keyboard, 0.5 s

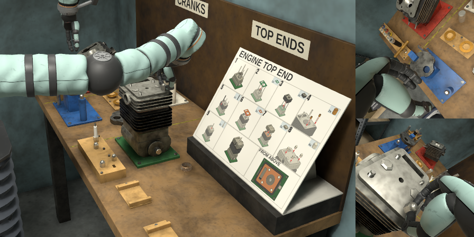R -26 483 1183, 0 100 -1, -47 1 88, 5, tips 14 27 90, 15 53 92, 6 37 62. L -328 431 1405, 19 91 -38, 42 -42 -80, 32, tips 13 -16 105, 20 -61 105, 5 -62 105. Base. Camera 1477, 1 44 90, 100 -2 0

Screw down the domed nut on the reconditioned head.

R> d1 f1 s5 e58 l1 x5 thumb 1 6 -4 index 2 -10 -4 middle 0 0 -5 L> r1 s2
